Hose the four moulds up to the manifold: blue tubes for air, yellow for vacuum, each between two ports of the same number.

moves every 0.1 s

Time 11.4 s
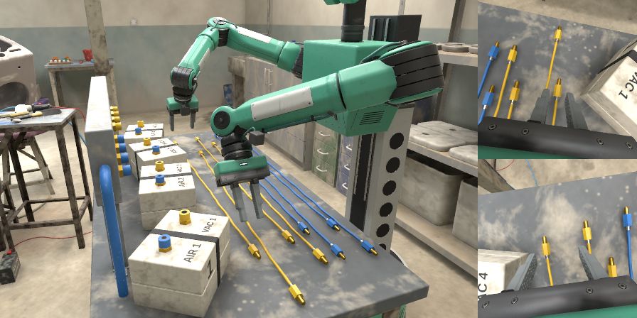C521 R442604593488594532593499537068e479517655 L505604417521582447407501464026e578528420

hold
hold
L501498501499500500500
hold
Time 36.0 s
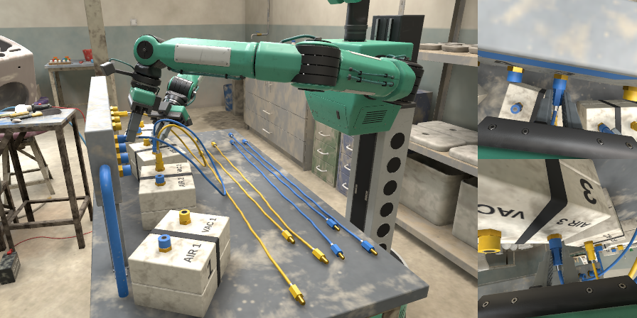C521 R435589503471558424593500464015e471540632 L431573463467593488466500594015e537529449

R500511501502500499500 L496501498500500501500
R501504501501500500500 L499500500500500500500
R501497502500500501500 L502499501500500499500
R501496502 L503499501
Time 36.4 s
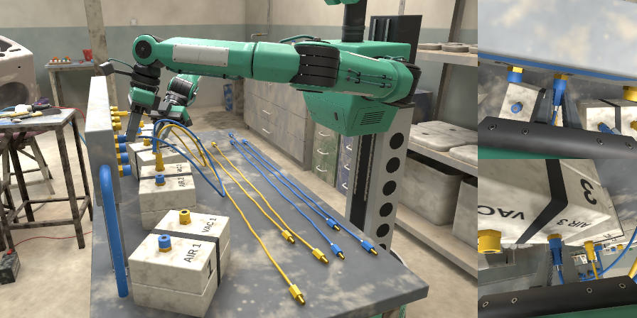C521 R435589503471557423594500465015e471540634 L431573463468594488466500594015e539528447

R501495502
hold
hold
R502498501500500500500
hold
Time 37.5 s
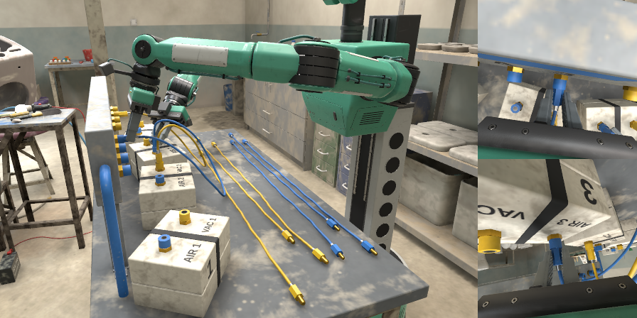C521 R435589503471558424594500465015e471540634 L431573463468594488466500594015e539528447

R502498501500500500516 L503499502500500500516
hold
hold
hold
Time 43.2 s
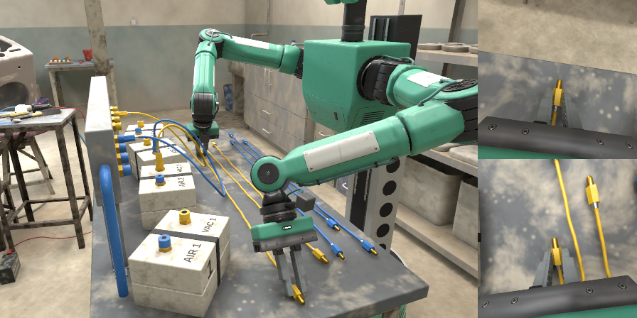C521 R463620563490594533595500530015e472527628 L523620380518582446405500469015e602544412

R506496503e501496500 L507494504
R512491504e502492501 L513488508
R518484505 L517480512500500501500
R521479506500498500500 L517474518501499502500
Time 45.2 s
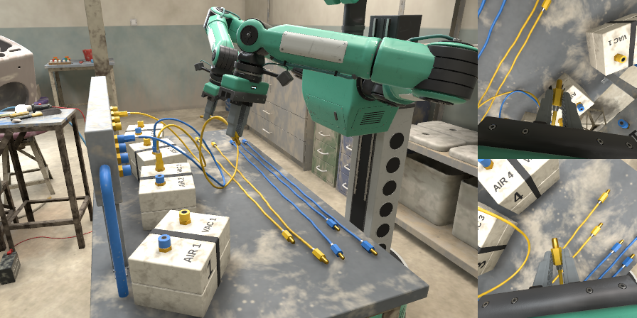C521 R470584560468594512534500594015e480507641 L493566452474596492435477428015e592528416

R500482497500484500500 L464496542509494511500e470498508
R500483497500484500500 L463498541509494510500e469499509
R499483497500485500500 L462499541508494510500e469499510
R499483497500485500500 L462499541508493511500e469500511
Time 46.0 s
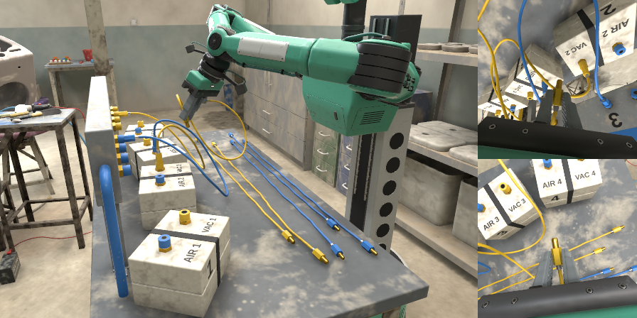C521 R466569556466594496486500599015e483504650 L460566488446584509458482411015e565526426

R471481496500487500500 L463499540509493510500
R463482497500489500500 L463498540508493510500
R458485497500492500500 L463498539508493511500
R457487498500495501500e497505494 L463498539508494511500e468507523
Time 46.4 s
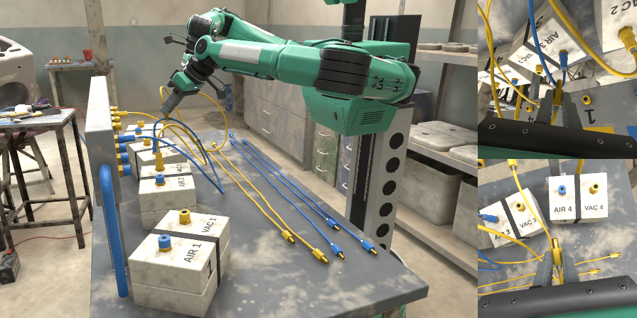C521 R448562555469594491472500596015e482507651 L443565506433574513470489405015e551529435

R457489498500497501500e497504491 L463501537508494511500e469509525
R458489498499498501500e495505489 L464505534508493511500e471514526
R461491498 L469515526507494509500
R466492499500499501500 L475523516506496507500
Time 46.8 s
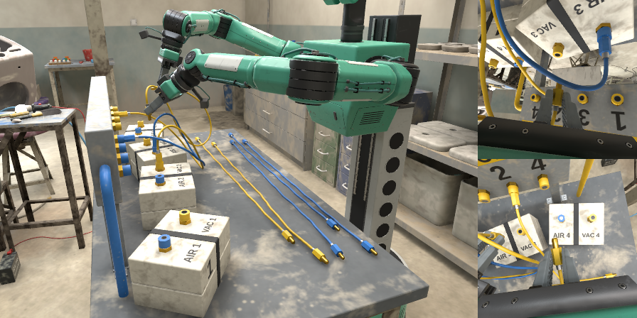C521 R430558555469594489469500595015e480509648 L428570520423562514480496402015e538534446

R474493499500498501500 L483523507504497505500
R481494498 L490519502502498504500
R487495499 L494514500502499503500
R492496499500500500500 L496510500
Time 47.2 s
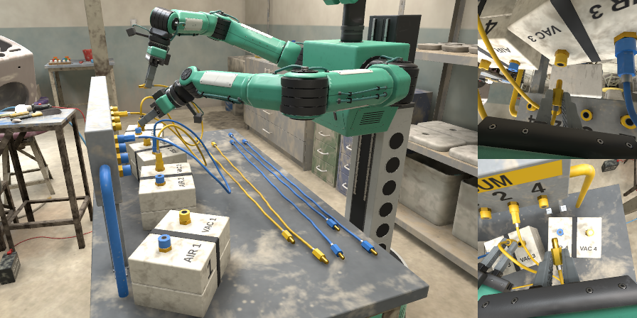C521 R422556554468594489467500594015e479510644 L423578521420558514482500402015e535543449

R497498500
R500499500 L501500500500499500500
hold
hold
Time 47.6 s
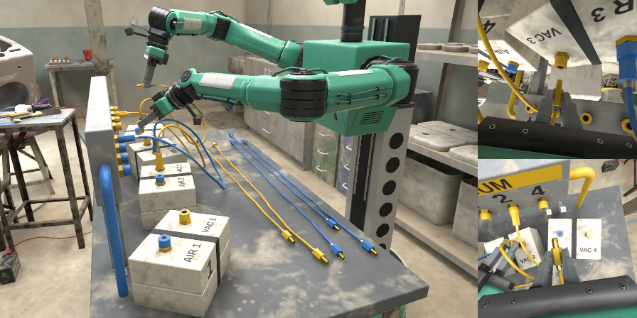C521 R421556554468594489467500594015e479510644 L423579521419558514483500401015e535544449

hold
hold
hold
L501499499
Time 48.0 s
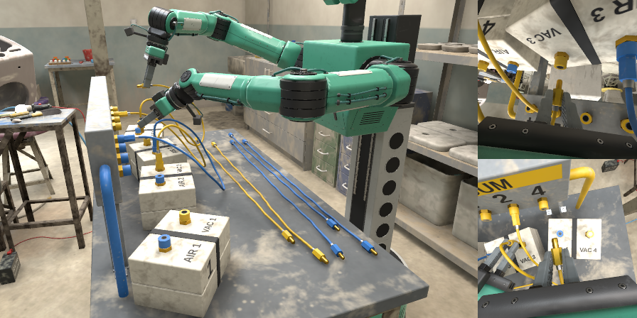C521 R421556554469594489467500594015e479510644 L423579521419558514483500401015e535544449

R502499499
hold
hold
hold
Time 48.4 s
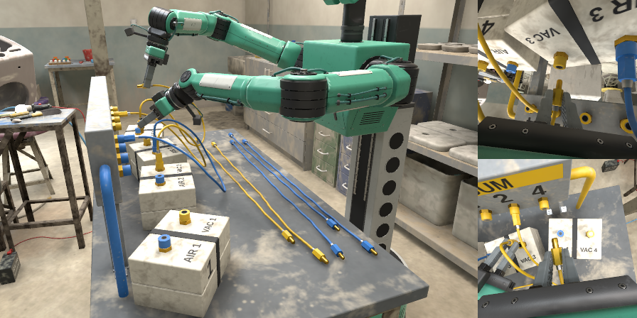C521 R421556554469594489467500594015e479510643 L423579520419558514483500401015e535544449

L504501501
L506503501
L506505501
L506505501
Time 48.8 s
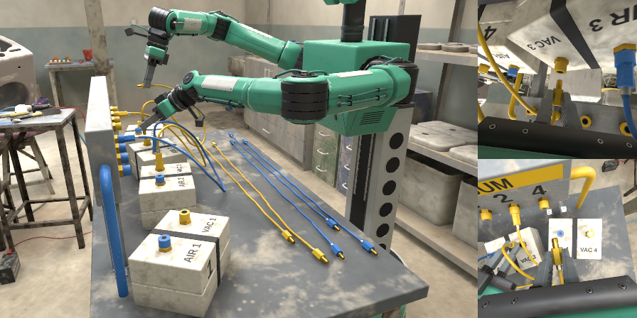C521 R421556554469594489467500594015e479510643 L424581521419558514483500401015e535545448

L505504501e501500499
L504502501
L502502501
L501504500
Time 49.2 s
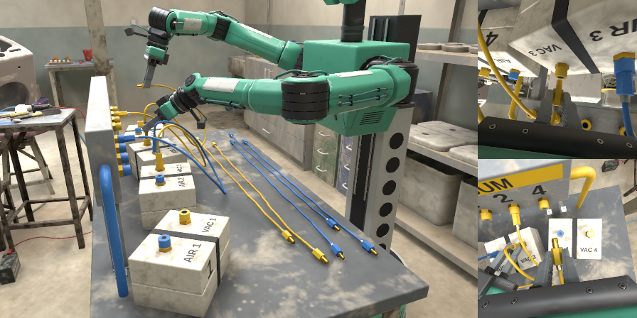C521 R421556554469594489467500594015e479510643 L425583521419558514483500401015e536545448

L501506500
L501508500
L501509500500501500500
L502512500500501499500
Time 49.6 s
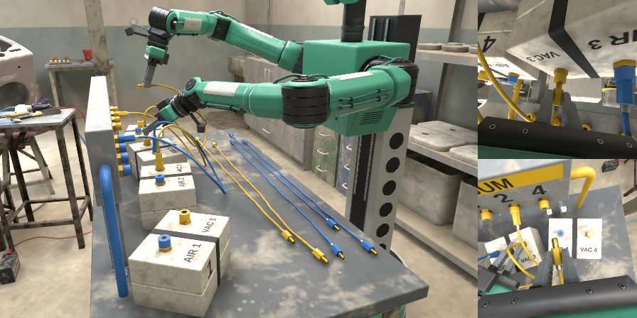C521 R421556554468594489467500594015e479510643 L425585521419557514482499402015e536547448

L501519500500500496500
L500525499500500494500
L500527499500500493500
L499533499499499492500
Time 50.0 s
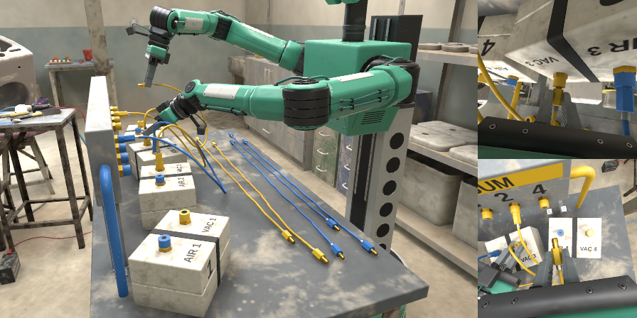C521 R422555554468594489467500594015e479510643 L425588521420558515482500402016e535549448

L499533499
L500527499
L501519500499500495500e497499503
R498500500e501498499 L501509500500500498500
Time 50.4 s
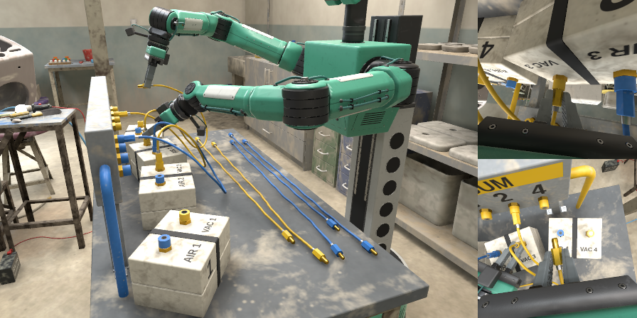C521 R421556554469594489467500594015e479511643 L425588521419557514483500402015e535549448

L502503500500500500500
L502498500500500501500
L502497501
L502496501
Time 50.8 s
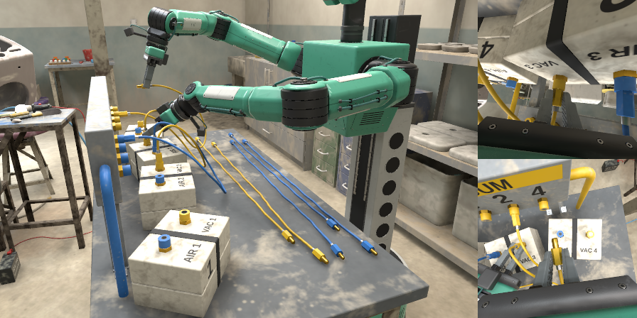C521 R421556554469594489467500594015e479510643 L425588521419557514483500402015e536548448

hold
hold
hold
L502498500
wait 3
L502498500500500500516
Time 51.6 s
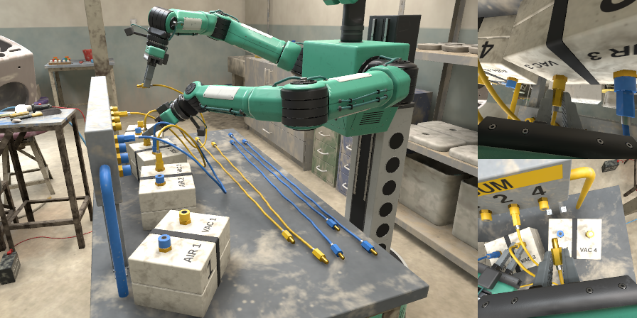C521 R421556554469594489467500594015e479510643 L425588521419557514483500402015e536548448

hold
hold
hold
R501500499
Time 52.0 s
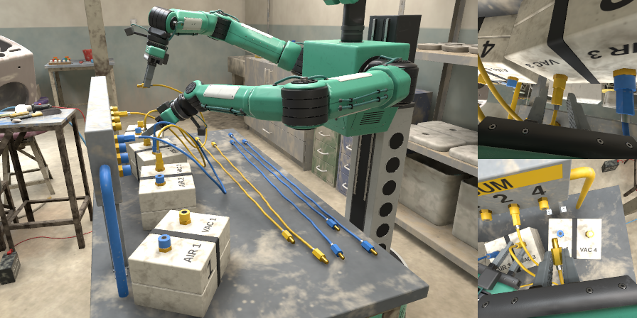C521 R421556554469594489467500594015e479510643 L425588521419557514483500402031e536548448

R503500493 L508494499
R506500485 L517485499499501500500
R509500474 L527474498497503498500
R511501464 L535466497496504495500
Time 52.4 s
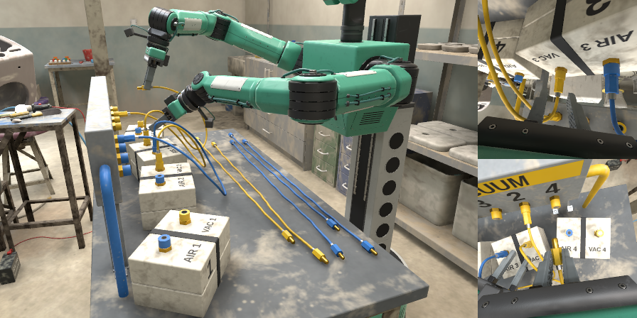C521 R423556545469594489467500594015e478510638 L434580520421559515480498402031e539544444

R512501460 L538463495494506492500e517462488
R512501460 L538464492492508490500
R512501461 L539470484491509488500
R512503461 L541479475490510488500
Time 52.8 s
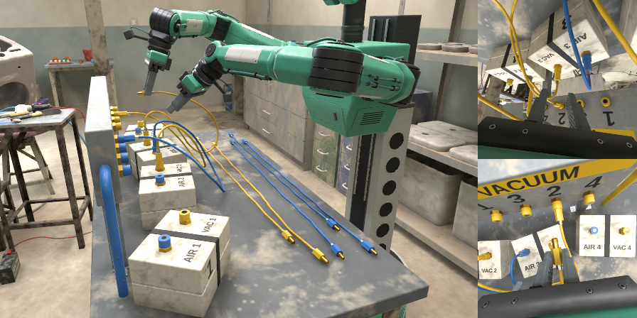C521 R428557527469594489467500594015e478510622 L451566515433572515468490406031e548529438

R508508462 L541488468491510488500
R502515465 L541494464491509488500
R495521475e501513468 L536498464492508490500
R491524486501499501500 L531500469493507491500
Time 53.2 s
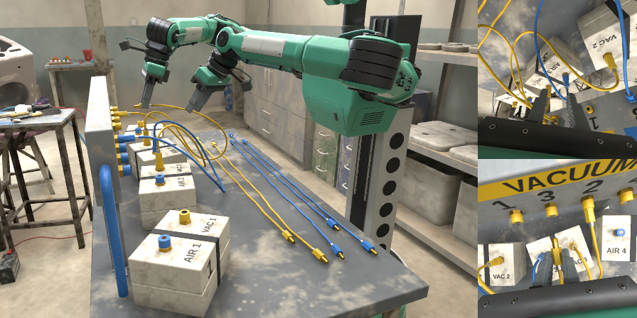C521 R427565514469594490467499594015e479514607 L467564499446583513454484413031e562525429

R490521494 L526500475494506492500
R491517498 L521500481495504494500
R493512499 L515500487497503496500e511498495
R495507500 L510500491498502497500
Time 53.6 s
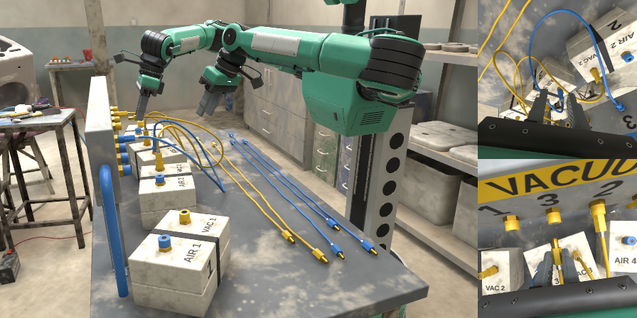C521 R423572512468594490466499594015e479518603 L475564491454588511447483417031e570524424

R498504501 L506499495
hold
hold
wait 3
R501498502 L500499503
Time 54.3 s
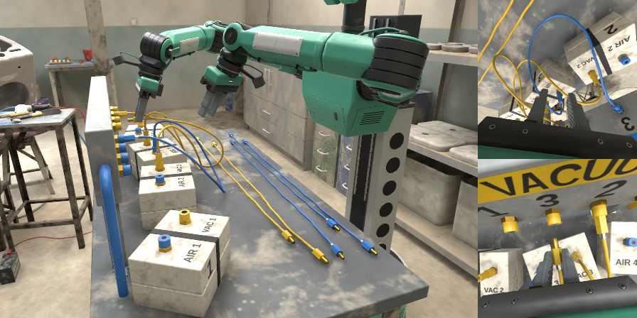C521 R422573512468594490466499594015e478519602 L476564490455589511447483417031e571524424

R501498503
hold
hold
hold
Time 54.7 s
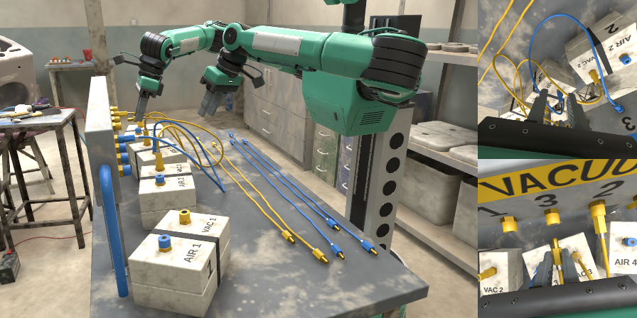C521 R422573512468594490466499594015e478519603 L476564490455589511447483417031e571524424

R498499501
R495498500
R494498500
R495498500499501500500
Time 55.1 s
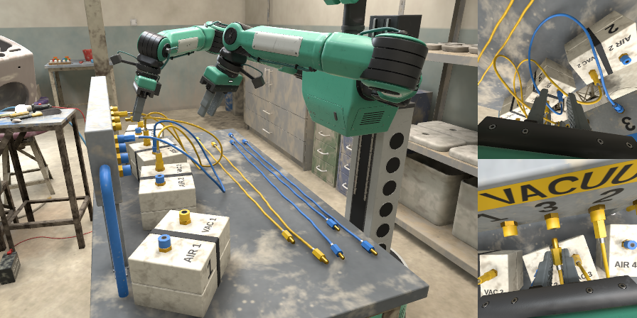C521 R420573512468594490466499594015e479520601 L476564490455589511447483417031e571524424

R496498501
R497498501
R497499500
R496499500
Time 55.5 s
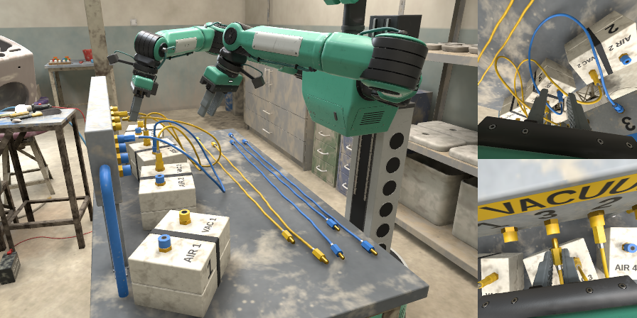C521 R418573512468594489467499594015e479521600 L476564490455589511447483417031e571524424

R494499499
R493499499
R492500499
R490499499500500501500
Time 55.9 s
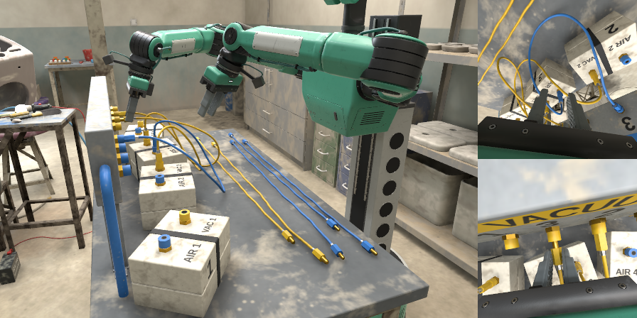C521 R416573511469594490467499594015e479522597 L476564490455589511447483417031e571524424

R487500499499500503500
R486500499498501504500
R484501500498501505500
R482501500498501506500
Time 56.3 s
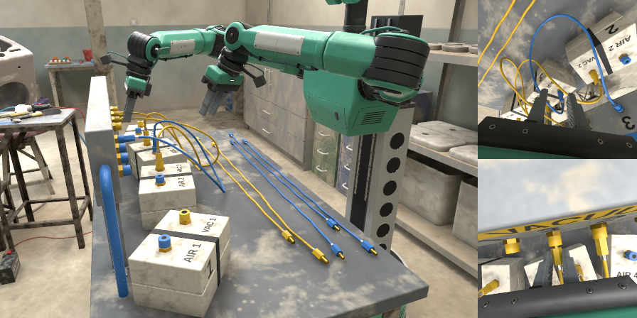C521 R414573510468594489467499594015e480524595 L477564490455588511447483417031e571524424

R483501500498501505500
hold
R490500501499501502500
R495499501500500500500
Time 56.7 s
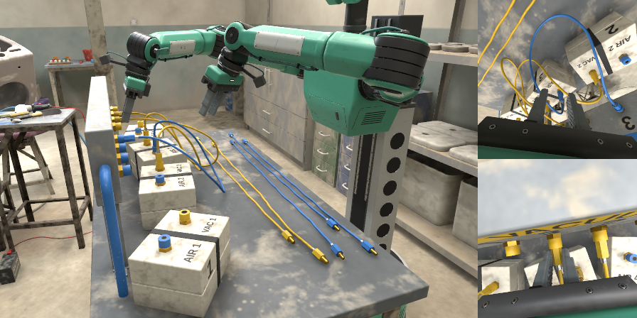C521 R413573510468594489467499594015e480524594 L476564490455588511447483417031e571524424

R499498501500500500500
R502498502499500500500
R503498502
hold
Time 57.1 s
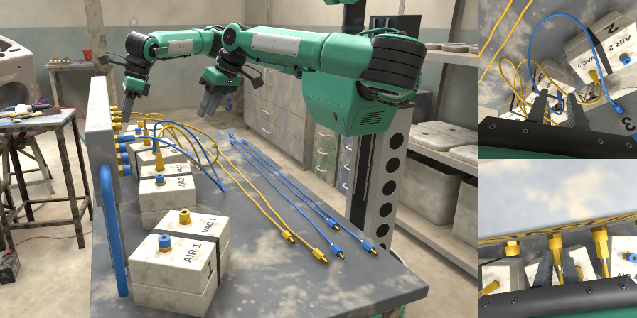C521 R413573510469594489467500594015e479523595 L475565490455589511447483417031e571524424

hold
hold
R503498502500500500515
hold
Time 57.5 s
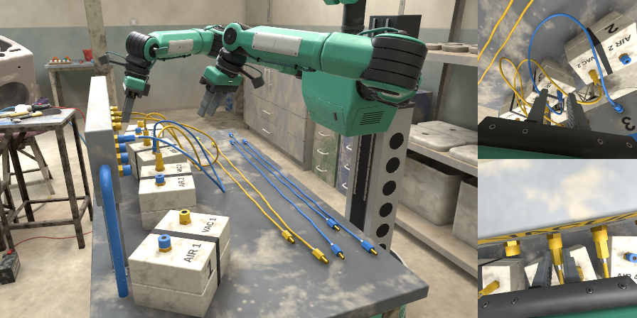C521 R414573510469594489467500594028e480523595 L476564490455589511447483417031e571524424

hold
hold
R501498501 L501500500499501499500
R504489502 L506499495498502498500
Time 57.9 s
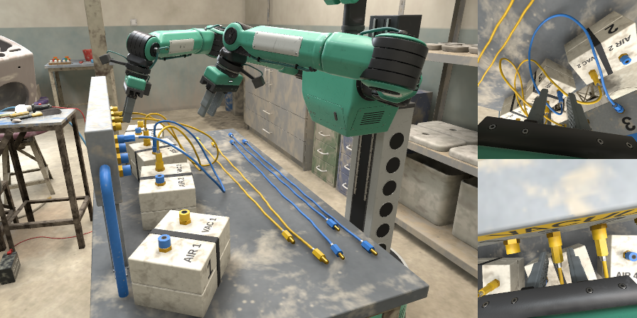C521 R414572510469594489467500594030e480523596 L476565490455589511446483417031e571524424

R510479505500501500500 L511499489497502497500
R522472510501506501500 L518498482496504495500
R533472516501511502500 L523499477495505494497
R536481524501515502500 L525499474494505493500
